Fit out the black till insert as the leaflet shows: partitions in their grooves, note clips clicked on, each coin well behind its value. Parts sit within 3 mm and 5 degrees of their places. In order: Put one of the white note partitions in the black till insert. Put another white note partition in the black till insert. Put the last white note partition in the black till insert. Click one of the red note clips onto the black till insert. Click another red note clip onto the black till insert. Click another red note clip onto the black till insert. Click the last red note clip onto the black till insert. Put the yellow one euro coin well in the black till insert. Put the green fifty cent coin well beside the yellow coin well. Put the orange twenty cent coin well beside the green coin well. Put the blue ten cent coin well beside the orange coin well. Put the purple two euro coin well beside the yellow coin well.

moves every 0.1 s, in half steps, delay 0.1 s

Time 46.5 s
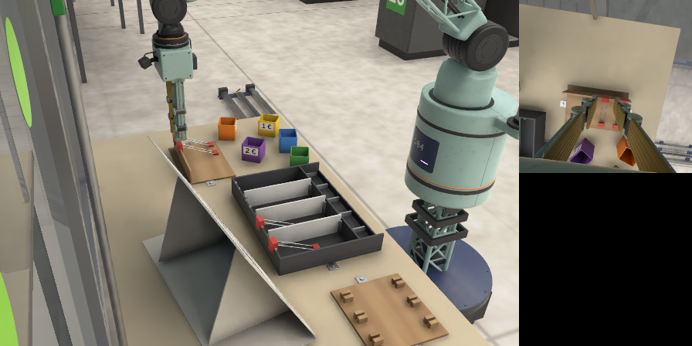C532 R446660565500600500465500594042e541510590

R500542500
R502534499
R502520499
hold
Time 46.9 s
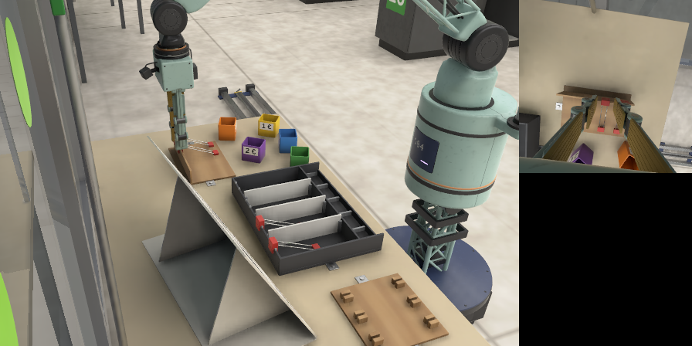C532 R446667565501600500465500594042e538513590

R500500500
R500500500500500500460
R500500500500500500460
R500500500500500500460
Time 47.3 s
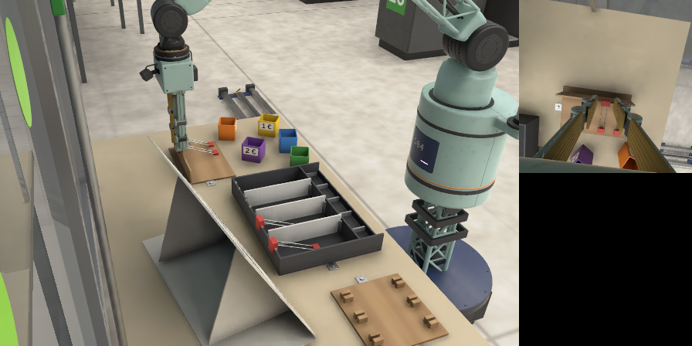C532 R446668565501600500465500594041e538513590

R500500500500500500463
hold
hold
hold
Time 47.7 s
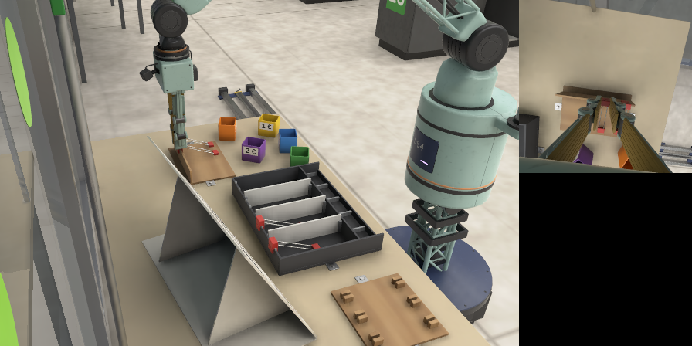C532 R446667565501600500465500594021e538513590

hold
R500474500
R501444497
R512416485
R525416466500500500500
R545440438
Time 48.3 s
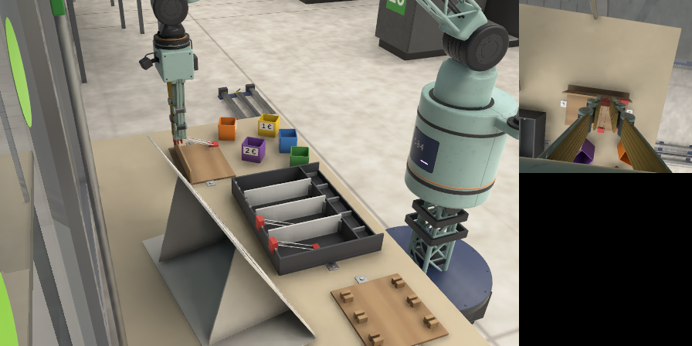C532 R447658564500600500465500594021e542508590

R559472419
R566498408
R568500407
R566498408
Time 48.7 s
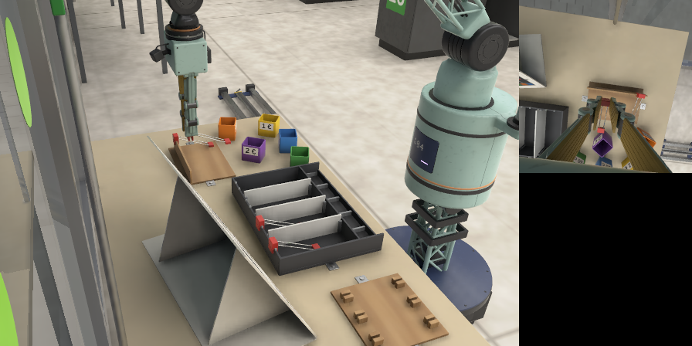C532 R458650549499600501466499594021e552501582

R566500408
R568500407
R568500407
R568500407
